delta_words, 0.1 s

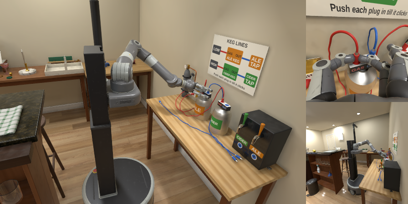R 443 602 1399, 97 23 7, 7 -2 -100, 7, tips 0 -18 157, 30 94 176, 0 13 160, -30 94 176. Base. Camera 1610, 2 47 88, 100 -4 0

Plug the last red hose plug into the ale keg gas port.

R down 1 tipaway 0 close 7t500520487i500500500m500468476r500500500 B500500500
